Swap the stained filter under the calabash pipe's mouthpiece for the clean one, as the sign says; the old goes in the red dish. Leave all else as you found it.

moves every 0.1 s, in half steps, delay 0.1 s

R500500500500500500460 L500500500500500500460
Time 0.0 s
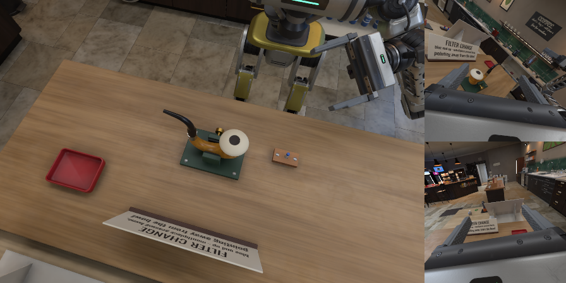C566 R457568363477507403403493523110e435624435 L554606331406507468468459585110e651658352

R498508496502500499460 L490504498500500496460
R493520490507500496460 L475508494500500491460
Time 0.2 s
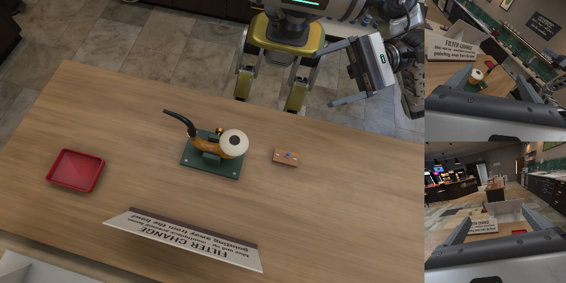C566 R457568363477507403403493523110e435624435 L554606331406507468468459585096e651658352

R487542478515502495460 L447516488498498483472
R481564467523502493460 L422524483497498475500
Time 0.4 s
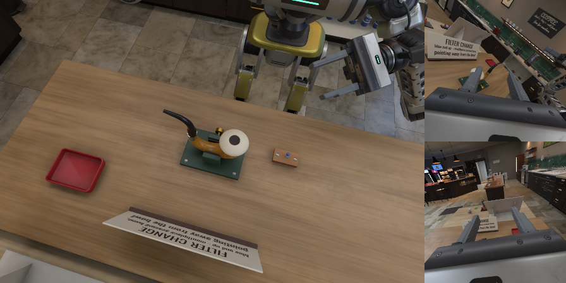C566 R456571361477511403403493523056e436625435 L550607331406511467466461585043e649657350

R475580459529504490481 L404532482498498468500
R473588458531504487500 L398536483498498465500
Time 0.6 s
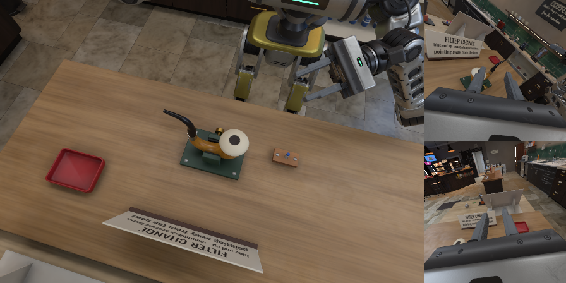C566 R454578357476520405403494523022e436627435 L540610329408521467461466586042e641654344

R473590458531504487500 L401538489496498464500
R474590457532502489500 L403542494496498464500
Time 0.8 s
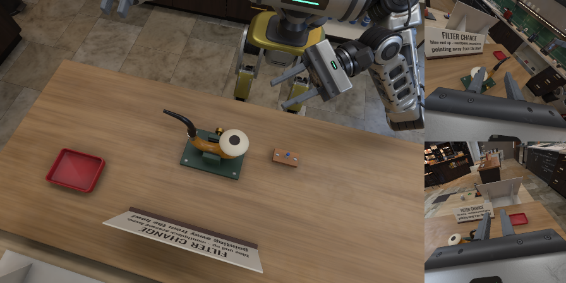C566 R451588352476533409403496524022e436628435 L529614327412532466457472586042e630649338

R474588457532502489500 L411542499498498463500
R475588459532504489500e499496485 L417542503498498463500
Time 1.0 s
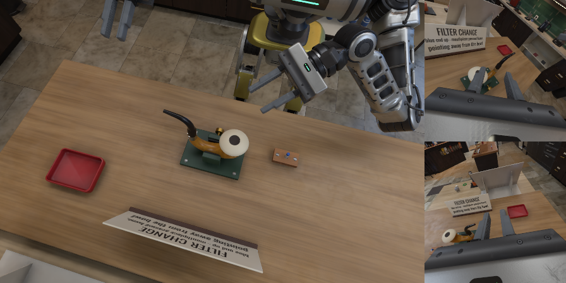C566 R448598347477545414403497524022e436628435 L519619326417543465453480586042e619645334

R476584461530504489500 L421542508497498462500
R476582461530502489500 L425542510498498463500
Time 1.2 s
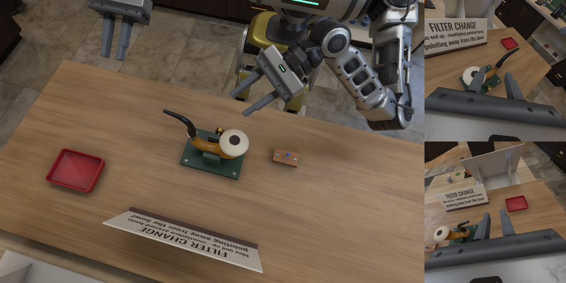C566 R445607343478556420403498526022e436627434 L510624327424554463450488586042e609639332

R480566469524502490500 L438534510498498470500
R488544479515502495500 L459524507498498479500
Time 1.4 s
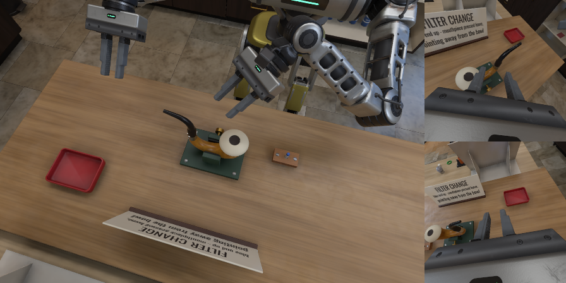C566 R443616339480565427404500526022e436629430 L502628328433564462448495585042e599634332

R495522489508502498500 L478514506499500489500
hold
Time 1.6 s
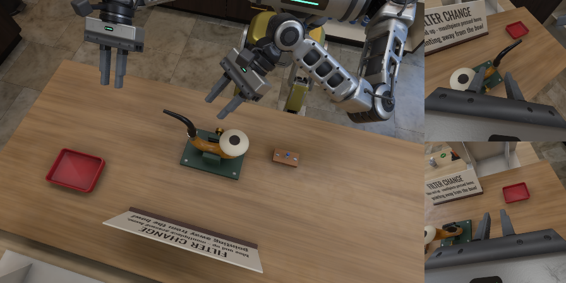C566 R441620337480569430404500527022e436630427 L498630329438568461447500585042e593631333

L498500501500500500500
hold
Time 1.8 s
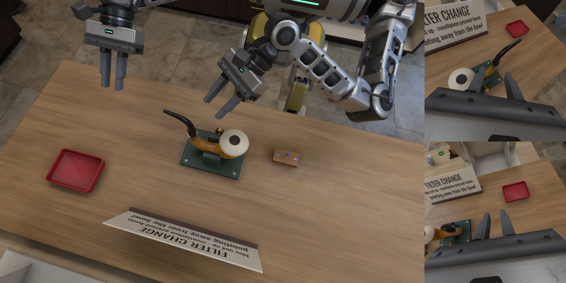C566 R441620337480570431404500527022e437630426 L498631329438568462448500585042e592630334

L500500500
R500500500
L499502498
L491510495
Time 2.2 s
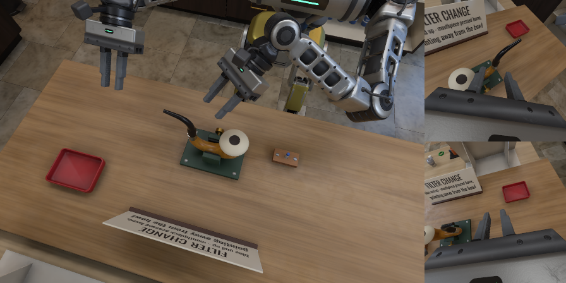C566 R441620337480569431404500527022e437630426 L498630329438568462447500585042e592630334

L479522488
L463538480
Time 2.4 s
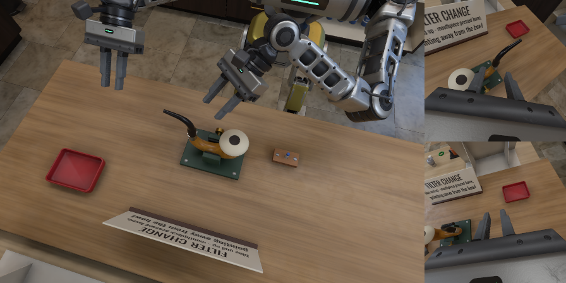C566 R442620337480569431404500527022e437630426 L497631329438568462447500585042e591631334

L455548476
L455546476
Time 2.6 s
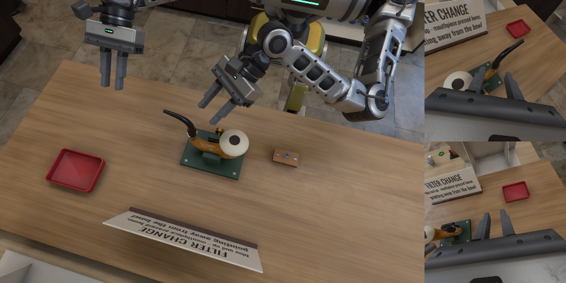C566 R442620337480569431404500527022e437630426 L493635327438568462447500585042e590632335

L463540478
L471532483
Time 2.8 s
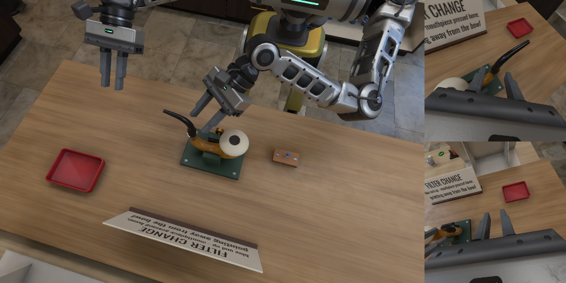C566 R441620337480569431404500527022e437630426 L488640324438568462447500585042e587633336

L480522487
L490510494
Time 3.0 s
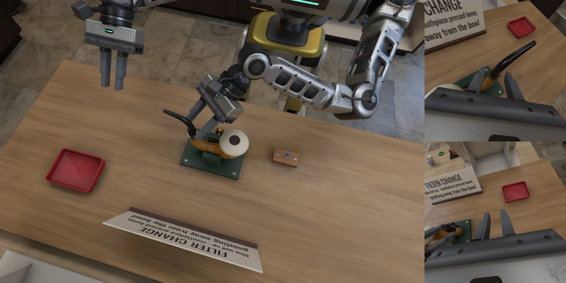C566 R441620337480569431404500527022e437630426 L485644322438568462447500585042e586634337

L497502499
L500500500
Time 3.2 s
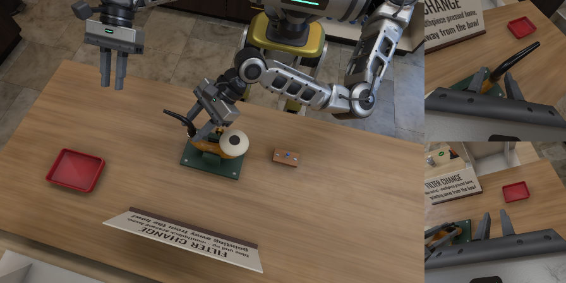C566 R441620337480569431404500527022e437630426 L484645321438568462447500585042e585635338

L500500500500502500460
L500500500500502500460
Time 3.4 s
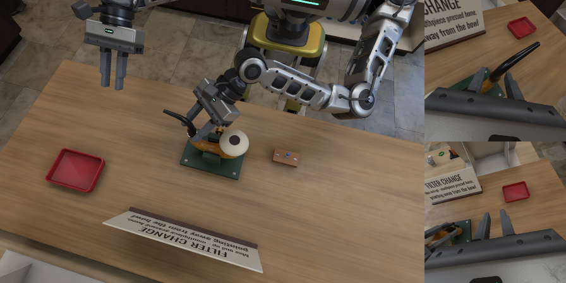C566 R442620337480569431404500527022e437630426 L484645321438568462447500585042e585635338

L502500499500500500473
hold
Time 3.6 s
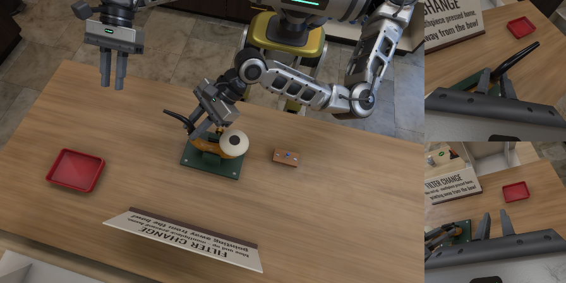C566 R441620337480569431404500527022e437630426 L484645321437568462448500585022e585635337

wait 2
L500492500
L500484500
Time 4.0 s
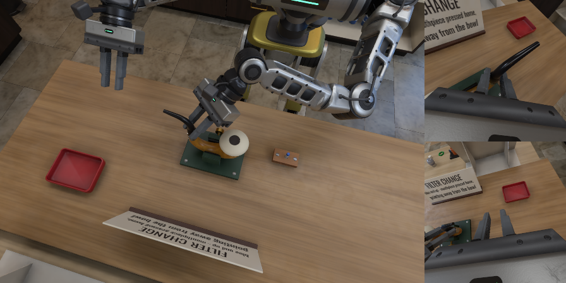C566 R441620337480569431404500527022e437630426 L484645321437568462448500585022e585635337

L500472500
L501468502
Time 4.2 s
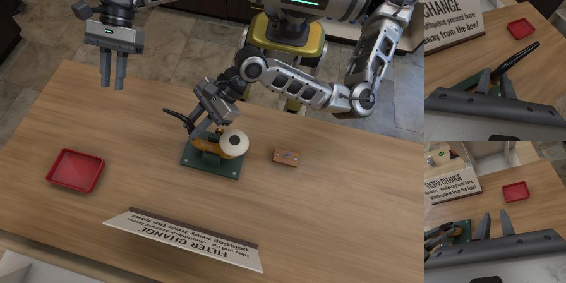C566 R442620337480569431404500527022e437630426 L484643321438568462448500585022e585634337

L500458500
L500456500
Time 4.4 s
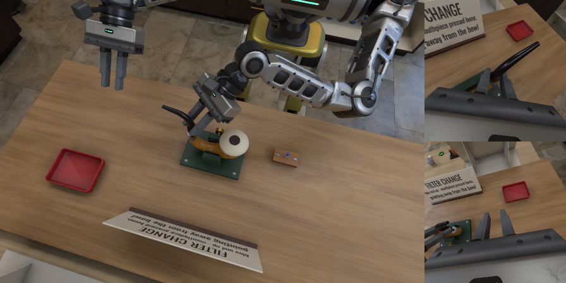C566 R441620337480569431404500527022e437630426 L484640321438568462448500585022e584632337

L499470503
hold
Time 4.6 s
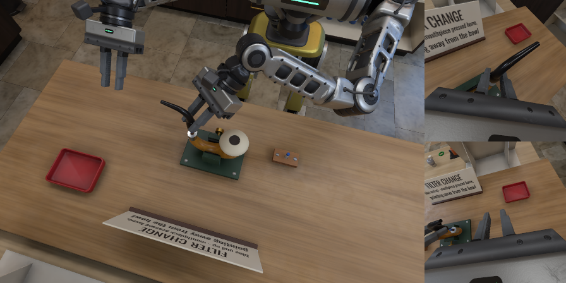C566 R442620337480569431404500527022e437630426 L484635321438568462448500585022e583629337

hold
hold
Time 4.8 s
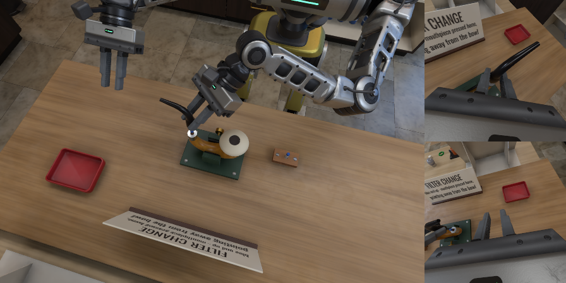C566 R441620337480569431404500527022e437630426 L484634321438568462448500585022e583628337

R513506496502498499508 L515502490500496500500
R530512492 L535502481500494500500
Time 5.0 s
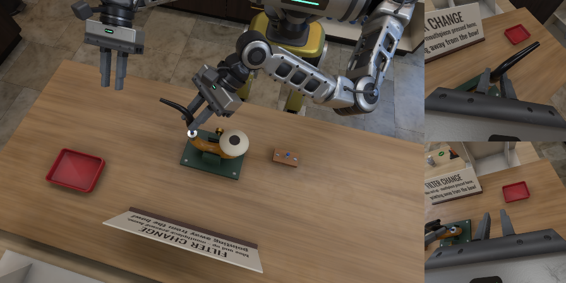C566 R442620337480569431404500527025e437630426 L484634321438568462448500585022e583628337

R555522484502498499500 L560500468500490500500
R577530480502498499500 L582500458500486500500
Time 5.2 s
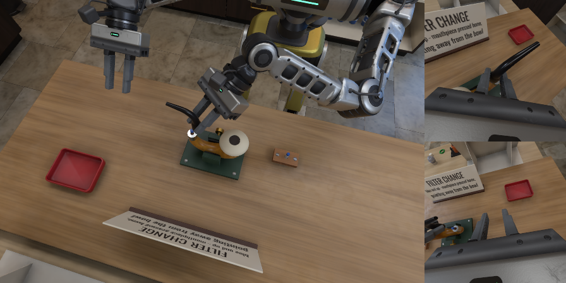C566 R446622336481570431404500527030e437631425 L489635318439568460445500584022e586629336

R590536475504496498500 L595502449500482500500e571520481
R594538474504496498500 L599504447500482500500e573524486
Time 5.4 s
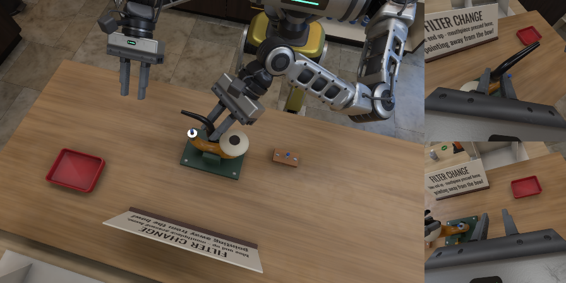C566 R455626333482571432403500525030e438633421 L498635313441568456440500580022e593630333

R594538474504496500500 L599502447500482500500
R592538475504496500500 L600502449500482500500
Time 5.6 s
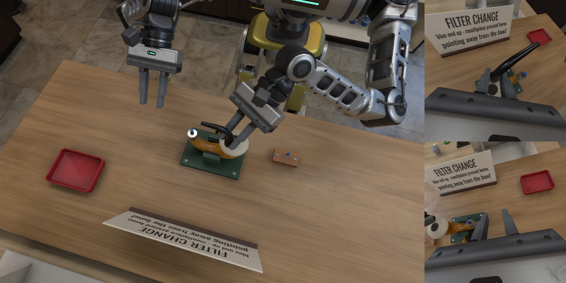C566 R465630330483572432403500524030e440636414 L509635308444568452435500576022e601633332

R590538474504496498500e527516442 L600502449502482499500
R581540474502496499500e524508453 L599502447502482499500
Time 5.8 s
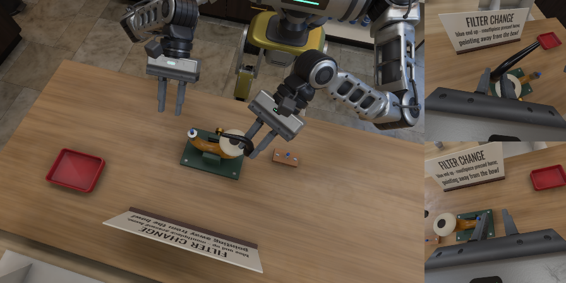C566 R475634327484573433403500523030e443638407 L520635302447568449430500572022e609634331

R555540475e518510469 L597502448499482498500
R531540476502498499500 L598502450499482498500
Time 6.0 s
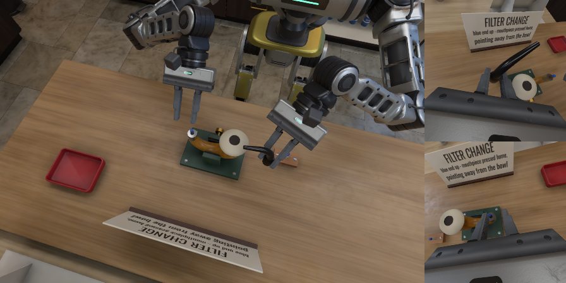C566 R483639325485573434402500521030e446639401 L531635296451568446425500567022e617635331

R511536477 L598502450500482500500
R502528481 L600502449500482500500
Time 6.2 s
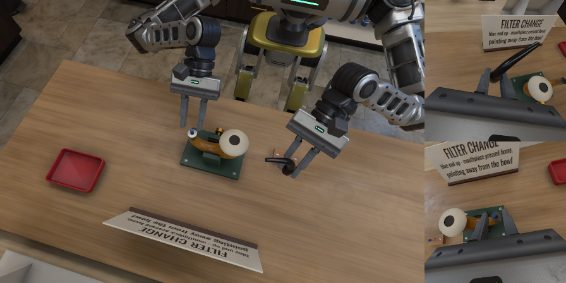C566 R485643322486574434402500521030e448641399 L542636291455568442421500561022e625636331

R497516490 L596502450500482500500
L591500453500484500500
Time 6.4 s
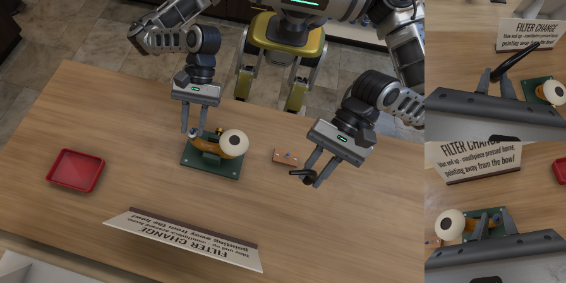C566 R485645320486574434402500521030e449642399 L552636285459568439417500556022e633636333

L569500464500488500500
L545502478500492500500
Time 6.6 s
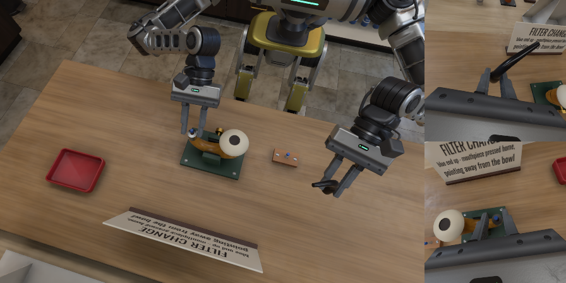C566 R485646320486574434402500521030e449642399 L560636282461568438415500552022e639636335

L522500489
hold
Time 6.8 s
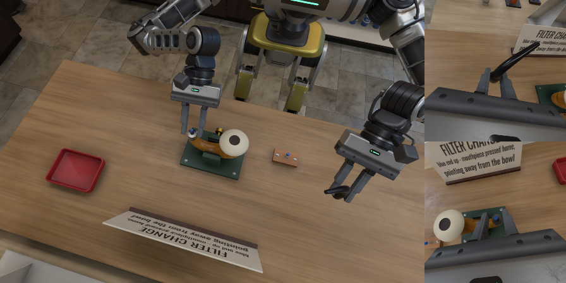C566 R485646320486574434402500521030e449642399 L566636279464568436413500549022e643636336

hold
hold
R500500500500500500497
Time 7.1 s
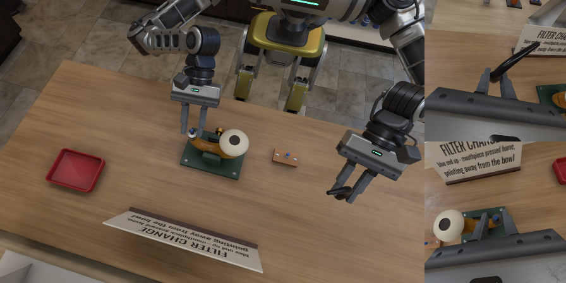C566 R485646320486574434402500521030e449642399 L566636279464568436413500549022e643636336

hold
R500500500500500500497
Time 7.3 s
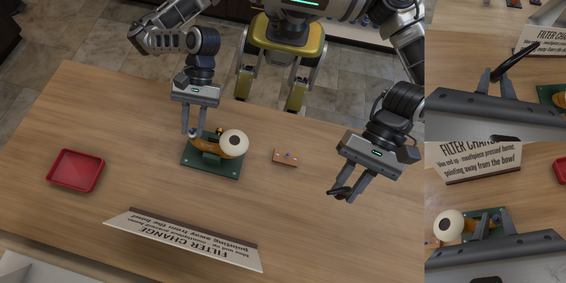C566 R485646320486574434402500521027e449642399 L566636279464568436413500549022e643636336

hold
R500500500500500500497
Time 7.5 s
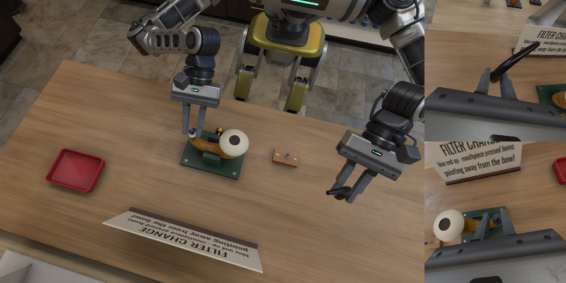C566 R485646320486574434402500521024e449642399 L566636279464568436413500549022e643636336

hold
R500500500500500500497
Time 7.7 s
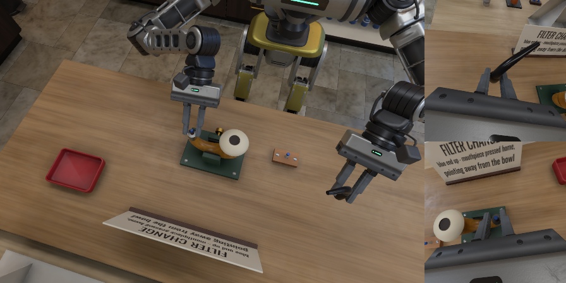C566 R485646320486574434402500521021e448642399 L566636279464568436413500549022e643636336

hold
R500500500500500500497
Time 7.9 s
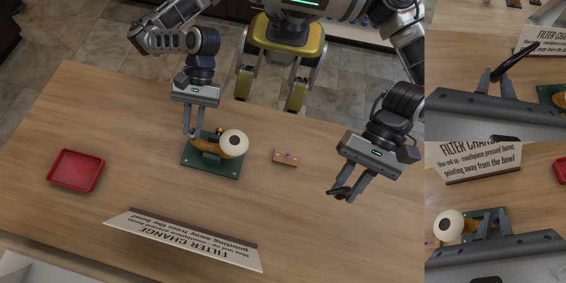C566 R485646320486574434402500521018e448642399 L566636279464568436413500549022e643636336

hold
R500500500500500500497
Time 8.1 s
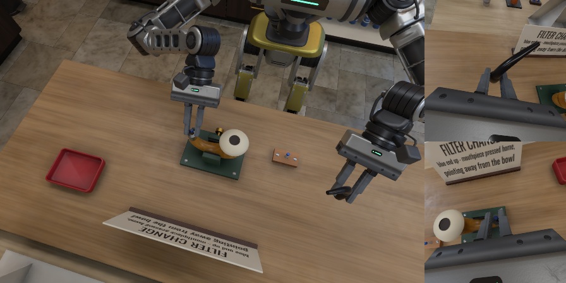C566 R485646320486574434402500521015e448642399 L566636279464568436413500549022e643636336

hold
R500500500500500500497
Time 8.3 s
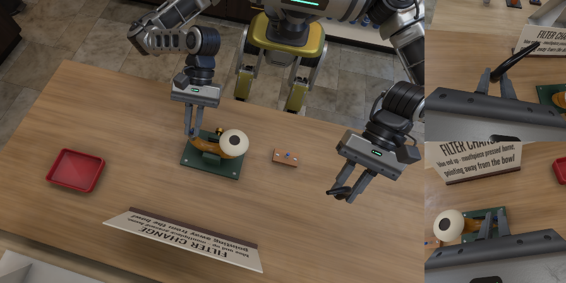C566 R485646320486574434402500521012e448642399 L566636279464568436413500549022e643636336

hold
R500500500500500500497
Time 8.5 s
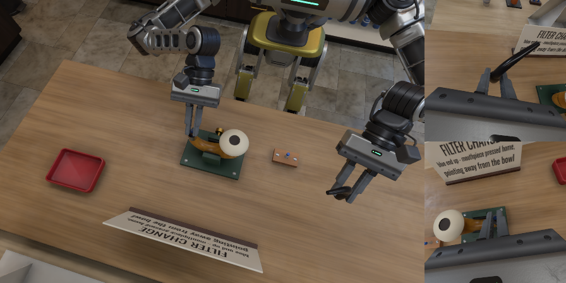C566 R485646320486574434402500521009e448642399 L566636279464568436413500549022e643636336

hold
R500496500
R500490500
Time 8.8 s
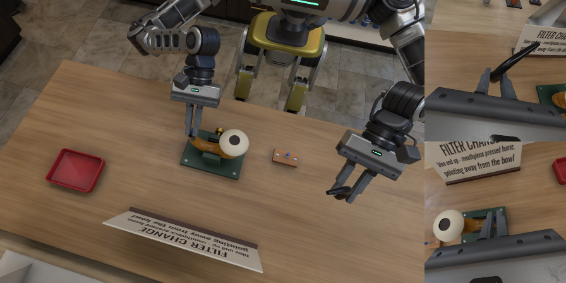C566 R485646320486574434402500521007e448642399 L566636279464568436413500549022e643636336

R500478500 L500500500
R501462502
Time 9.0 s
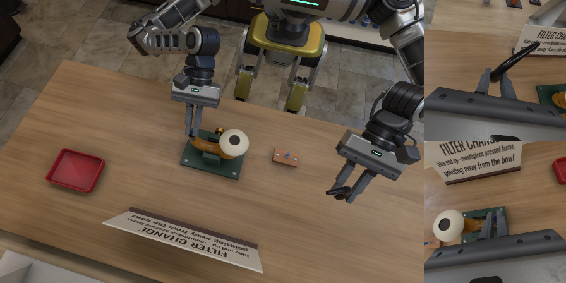C566 R485645320486574435402500521007e449642399 L566636279464568436413500549022e643636336

R490452498498502501500
R468452494498506501500
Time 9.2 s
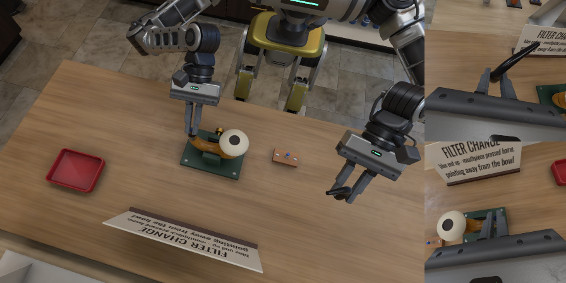C566 R485642320486574434402500521007e449641397 L566636278464568436413500549022e643636336

R441474489500510500500
R417504481498514501500
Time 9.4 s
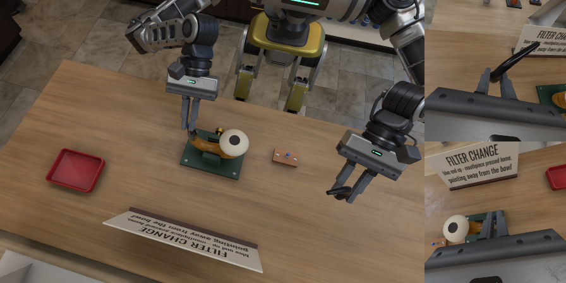C566 R482636319484574434403500523007e448638396 L566636279464568436413500549022e643636336

R404522478496516502500
R401528480496516502500
